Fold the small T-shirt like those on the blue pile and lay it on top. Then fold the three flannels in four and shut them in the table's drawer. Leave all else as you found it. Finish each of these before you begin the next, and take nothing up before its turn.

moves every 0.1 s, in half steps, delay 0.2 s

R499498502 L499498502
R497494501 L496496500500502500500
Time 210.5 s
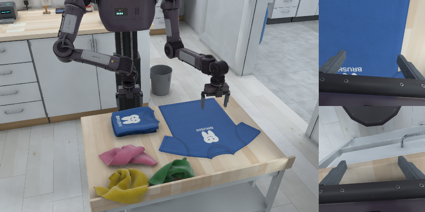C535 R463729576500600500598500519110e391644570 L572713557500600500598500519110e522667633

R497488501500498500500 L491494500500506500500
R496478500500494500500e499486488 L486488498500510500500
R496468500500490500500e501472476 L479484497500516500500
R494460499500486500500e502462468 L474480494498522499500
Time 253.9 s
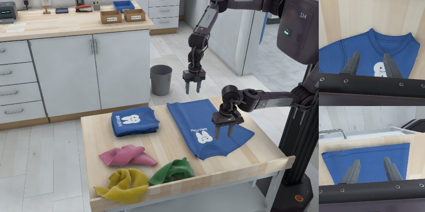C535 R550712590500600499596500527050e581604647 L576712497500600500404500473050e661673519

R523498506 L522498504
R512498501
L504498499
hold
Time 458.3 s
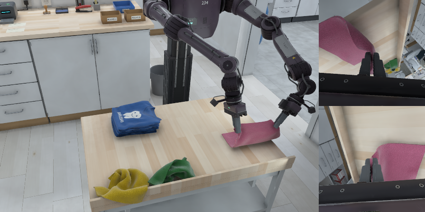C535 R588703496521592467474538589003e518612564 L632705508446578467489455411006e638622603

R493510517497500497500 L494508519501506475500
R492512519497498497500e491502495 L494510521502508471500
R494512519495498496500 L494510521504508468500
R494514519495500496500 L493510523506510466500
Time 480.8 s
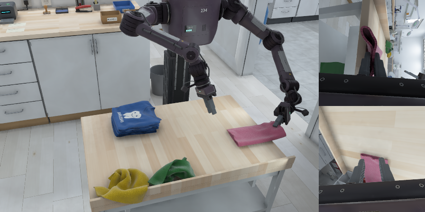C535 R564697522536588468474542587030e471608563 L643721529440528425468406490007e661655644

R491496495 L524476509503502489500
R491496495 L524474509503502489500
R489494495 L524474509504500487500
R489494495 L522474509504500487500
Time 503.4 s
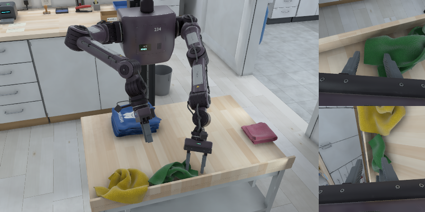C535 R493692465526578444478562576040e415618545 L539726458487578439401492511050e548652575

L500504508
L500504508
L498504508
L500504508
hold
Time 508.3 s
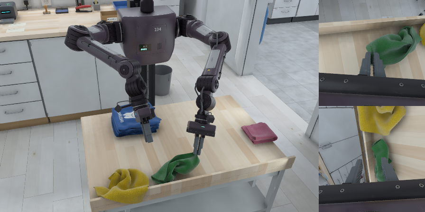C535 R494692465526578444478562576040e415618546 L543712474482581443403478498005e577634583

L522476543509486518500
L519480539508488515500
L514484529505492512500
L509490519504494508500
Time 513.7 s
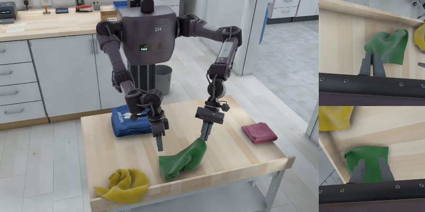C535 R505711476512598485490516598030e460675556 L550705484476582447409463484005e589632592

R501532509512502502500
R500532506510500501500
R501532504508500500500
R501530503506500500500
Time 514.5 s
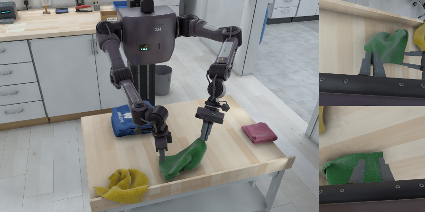C535 R507725477510600500492501600030e459669552 L549705484476582447409463484005e589632592

hold
R498498506
hold
hold
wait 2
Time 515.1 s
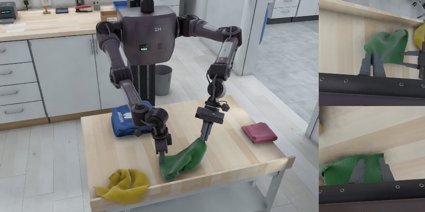C535 R507727477510599501492500600030e458668552 L550705484476582447409463484005e589632592

R498496508
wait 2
R498498506
R498500506
R498504506
R498506506
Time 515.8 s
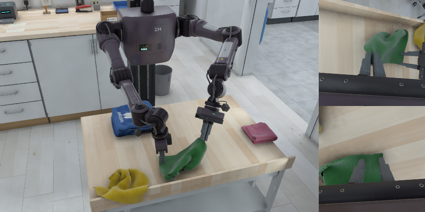C535 R507727477510599501492500600030e458668552 L549705484476582447409463484005e589632592

R498506506
R498506506
R498508506
R498510506
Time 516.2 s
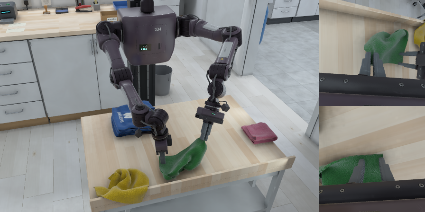C535 R507728477510599501492500600030e458668552 L549705484476582447409463484005e589632592

R498510506
hold
hold
R498510506
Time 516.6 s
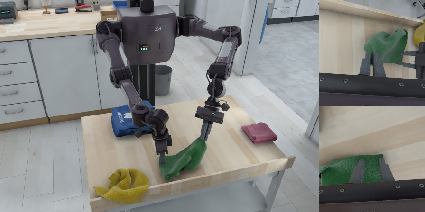C535 R507729477510599500492501600030e458668552 L549705485476582447409463484005e589632592

hold
R498510506500500500495
hold
R499508504503500499490
R499508502
R497508501500500500490
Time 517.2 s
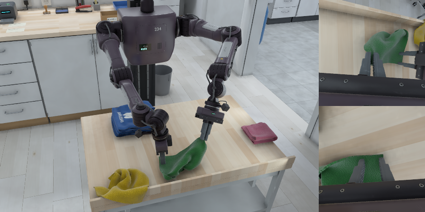C535 R507729477510600501492500600030e458667551 L549705485476582447409463484005e588632592

R497508503500500500490
R497508503500500500490
R497508503500500500493
R497506503500500500494
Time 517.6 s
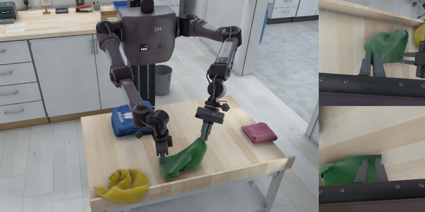C535 R508729476510600501492500600011e459666551 L550705485476582447409463484005e588632592

R497506503
R497508503
R497508503
R497506503
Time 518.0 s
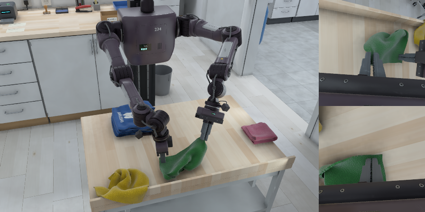C535 R508729476510600501492500600001e459665550 L549705485476582447409463484005e588632592

R497506503
R497506503
hold
hold
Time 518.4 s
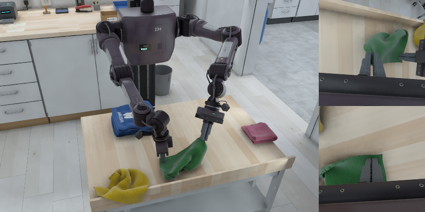C535 R508729475510600501492500600001e459664550 L550705485476582447409463484005e588632592

hold
R496492505493500502505
R493486508487500502540
R495490511491500501540
R496492513497500501540
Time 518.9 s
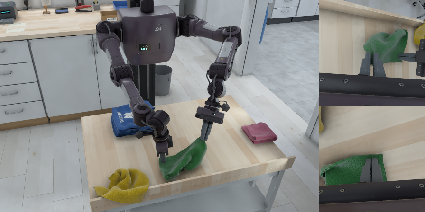C535 R508728475508600497492503600001e458669552 L550706484476582448409463484005e589632592

R500492513500500500537
R500496513
R501498511
R501498511
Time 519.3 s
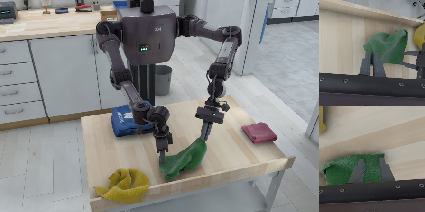C535 R507727477508600495492506599038e458671553 L549705484476582447409463484005e589632592

hold
hold
R498502506
R498506506
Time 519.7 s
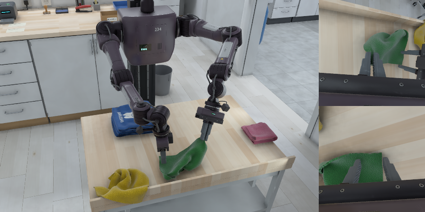C535 R508727478508600495492506600046e458672554 L550705484476582447409463484005e589632592

R498508506
R499508504
hold
hold
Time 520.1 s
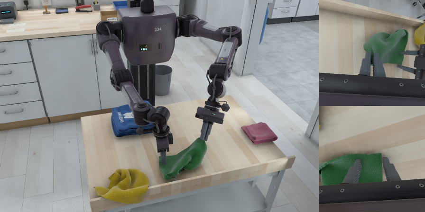C535 R508728478508600495492506599046e458673554 L549705484476582447409463484005e589632592

hold
hold
hold
R496500505
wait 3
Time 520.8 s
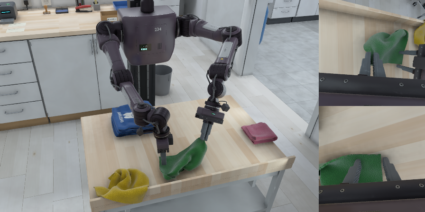C535 R508729478508600495492506599046e458673554 L549705484476582447409463484005e589632592

R497502503
R497504503
hold
R497504503
R497506503
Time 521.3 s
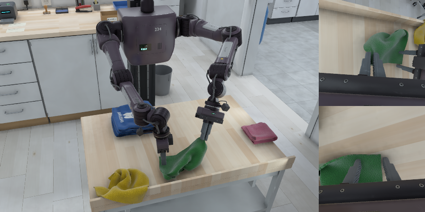C535 R508729478508600495492506599046e458673554 L550705485476582447409463484005e589632592

hold
hold
hold
hold
R497506503498500499494
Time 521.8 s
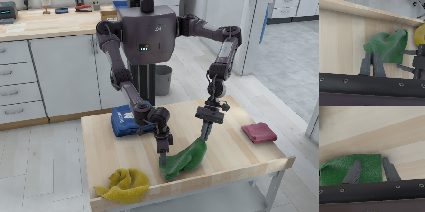C535 R508729478508600495492506600046e458672554 L550705485476582447409463484005e588632592

R497506501
R498506499500500500490
R498506499500500500490
R498504499500500500490
R497506501
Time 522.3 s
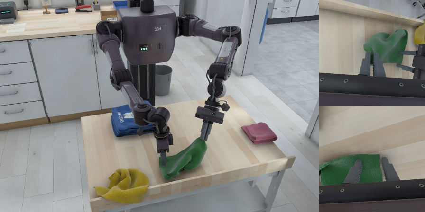C535 R508729478508600495492506599037e458672553 L549705485476582447409463484005e588632592

R497506501500500500490
R497506501
R496504499
hold
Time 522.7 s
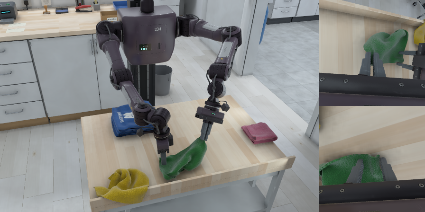C535 R508729477508600495492506599036e458671553 L549705485476582447409463484005e588632592

R498506499
hold
R497506503501498498490
R497506503501498498490
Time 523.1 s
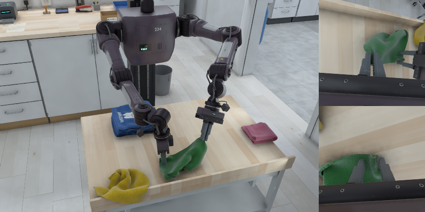C535 R508729476508600494492507599026e458670553 L549705484476582448409463484005e588632592

R496506505502500501492
R497506503502500501492
R497508503502500501495
R496506505502500501495
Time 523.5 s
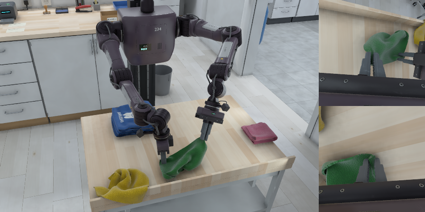C535 R508729475508599494492507599009e458669552 L549705485476582447409463484005e589632592

hold
hold
hold
R496508507
hold
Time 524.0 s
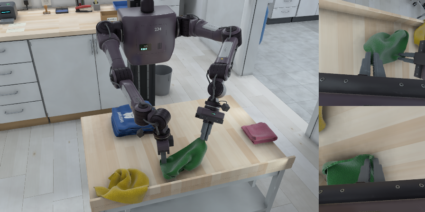C535 R508728475508600494492506599006e458669552 L549705485476582447409463484005e588632592

hold
Re501506504
Re505520512
Re505526516
Re507524517
Re508518515
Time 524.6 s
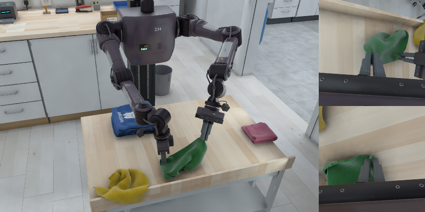C535 R508728475508599494492506599006e459673554 L550705485476582447409463484005e588632592

Re508514513
hold
Re508506509
hold
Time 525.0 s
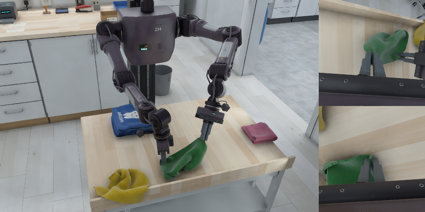C535 R508728475508599494492506599006e461677557 L550705485476582447409463484005e589632592

R496508505e508498507 L499498502501498503500
R496504505500500500500 L499496504503496505500
R496498507498498499500 L501496504503494509500
R494490506496498501500 L500494506506490514500
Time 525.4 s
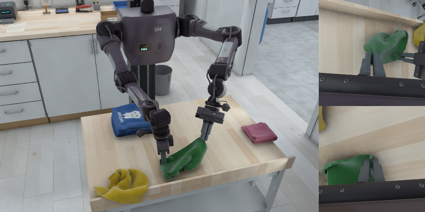C535 R508728475509599494492507599006e462679560 L550705485475582448410461482005e589633592

R495482509494498500500 L501492509509486519500
R495474509492496498500 L502490513510484522500
R497468510492494498490 L502488513513482525500
R498464508490494497500 L500486513514482528500
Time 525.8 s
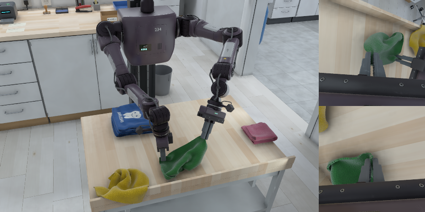C535 R508725476509599490490511599004e461683563 L550704486469581450418451471005e591634594

R496466507490496497500 L502486513515482526500
R495468509492496498500 L502488515514482523500
R495468511492496498500 L498488514514484523500
R496468511492496500500 L497486516514484523500
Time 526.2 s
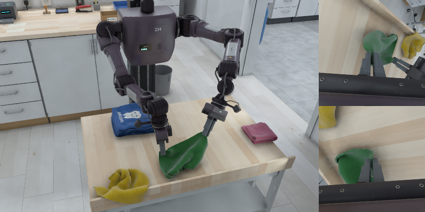C535 R507718478512598484487517598004e460686564 L551701488461580454432441456005e592636595

R496468513492496500500 L498486518514484521500
R495466517492494500500 L498486520516484524500
R492464520491494501500 L495484524518484524500
R490462524491496501500 L494482525518482524500
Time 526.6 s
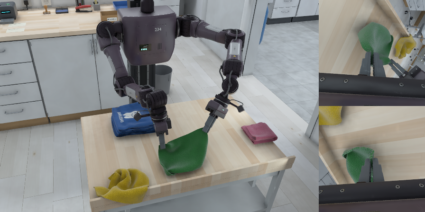C535 R507711480513597479484523596004e460689567 L551699491453577457449436442005e594637597

R490460524491496501500 L493482529519482525500
R490462524492494504500 L493482529519484525500
R490464524492494504500 L493480529520484523500
R490466524491494501500 L493482529518484522500
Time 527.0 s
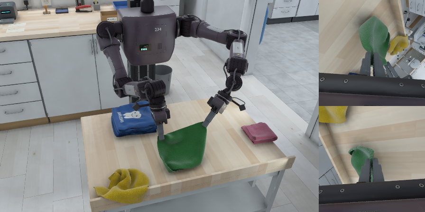C535 R505702486512595473480529593004e458692570 L550695497443572461472438426005e598640601

R492466525491496501500 L494484527519486520500
R493466523493496502500 L494484525517488518500
R492472520495496503500 L493486523516488517500
R492478519495496503500 L493488521512490514500
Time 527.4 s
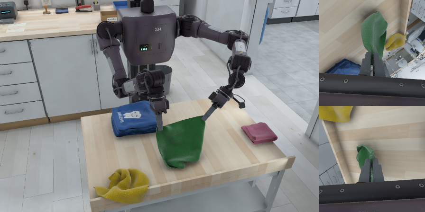C535 R504695490511594468477534591004e457694571 L549692502437569464488446417005e600642604

R493482515495498503500 L495490517509494511500
R495486511 L495492511508496507500
R496492507 L496496507505498504500
R497496503498498499500
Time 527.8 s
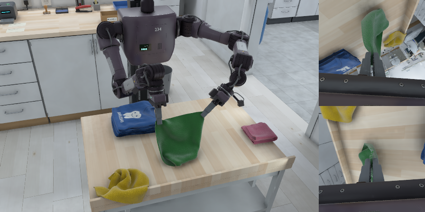C535 R503691494510593465474537589004e456695572 L549690506433566466499453412005e602644606

hold
hold
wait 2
R498498499 L495498503500498500500
R497498497
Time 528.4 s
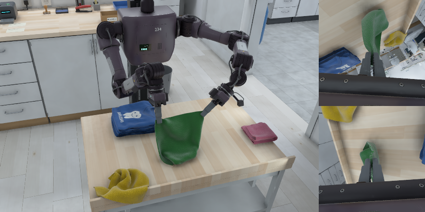C535 R503691494510593464474537589004e456695572 L549689507432565466500454411005e602644606

L496498501
hold
hold
hold
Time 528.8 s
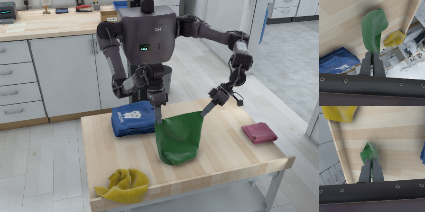C535 R503690493510593465474537589004e456695572 L548689506432565466501454411005e602644607

R497496503 L497496503
R497488501e497486495 L497488503e497484495
R499476502e497472495 L497474501e497470495
R497462501e499462497 L497462501e496462492
R497454503e501456496 L497452503e496458492
R497446501e504452493 L497446503e496454492
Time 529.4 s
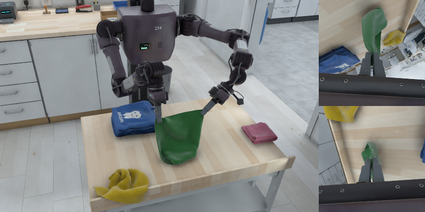C535 R503687493510593465474537589004e456690571 L548686506432565466501454411005e602639607

R497452501e504454495 L497452501e496458492
R497458501e501456496 L497458501e494460492
R497460501e501458498 L497460501e496460492
R497460501e501458498 L497460503e496460492
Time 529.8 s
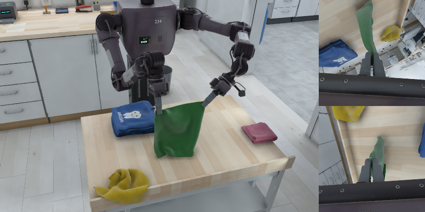C535 R503676493510593465474537589004e456680571 L548675506432565466501454411005e602629607

R497460503e501458498 L497460503e495460494
R497460503e501458498 L497460503e496460492
R497458501e501456496 L497458503e494460492
R497458501e501456496 L497456501e494458492
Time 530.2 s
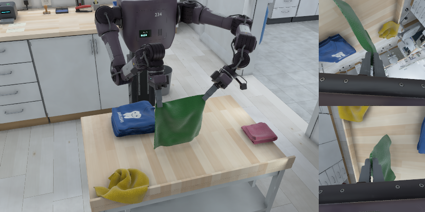C535 R503667493510593464474537589004e456672571 L548666506432565466501454411005e602620607

R497460501e501456496 L497458501e494458492
R497462501e501458498 L497462503e496460492
R497468501e497460501 L497470503e496464492
R497480503e497472501 L497482503e494476492
